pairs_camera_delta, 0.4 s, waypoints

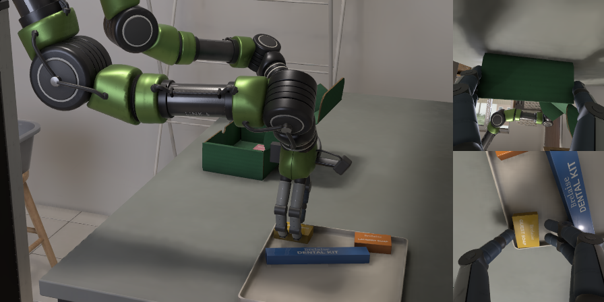R 113 116 1205, -2 94 35, -34 32 -88, 44, tips 0 -30 146, 12 32 146, -12 32 146. L 90 -51 1638, -29 79 -54, 94 13 -31, 126, tips 0 75 145, 12 -71 147, -12 -75 145. Base. Camera 558, 2 -94 -35

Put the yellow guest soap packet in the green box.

R: position x=-2 y=+4 z=-8 rotation rx=-0.2 ry=+0.0 rz=+0.0 grip=+1 thumb thumb_x=+0 thumb_y=-1 thumb_z=+0 index index_x=+0 index_y=-1 index_z=+0 middle middle_x=+0 middle_y=+1 middle_z=+0 | L: position x=-1 y=+0 z=+0 rotation rx=+0.0 ry=+0.0 rz=-0.1 grip=-10 thumb thumb_x=+0 thumb_y=-12 thumb_z=+4 index index_x=+0 index_y=+12 index_z=+3 middle middle_x=+0 middle_y=+6 middle_z=+2 | base forward=+0 left=+0 turn_left=+0.0
